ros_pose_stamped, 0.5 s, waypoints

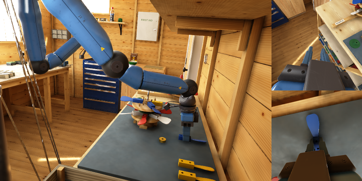R 611 -398 31, 8 -8 -99, -71 -70 0, 19. L 504 370 255, 64 23 -73, 15 -97 -18, 30. Base. Camera 16 -865 432, 53 80 -27, 84 -53 8
right_pose: {position: {x: 0.6114, y: -0.3981, z: 0.0312}, orientation: {x: 0.922, y: -0.384, z: 0.050, w: 0.021}}
right_gripper: {position: 0.0187}
left_pose: {position: {x: 0.5041, y: 0.3704, z: 0.2546}, orientation: {x: -0.930, y: -0.039, z: -0.348, w: 0.109}}
left_gripper: {position: 0.0297}
base: {forward: 0.0000, left: 0.0000, turn_left: 0.000}

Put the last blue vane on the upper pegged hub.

right_pose: {position: {x: 0.6028, y: -0.3219, z: 0.1653}, orientation: {x: 0.980, y: -0.190, z: 0.054, w: 0.037}}
right_gripper: {position: 0.0000}
left_pose: {position: {x: 0.5042, y: 0.3704, z: 0.2546}, orientation: {x: -0.930, y: -0.039, z: -0.348, w: 0.109}}
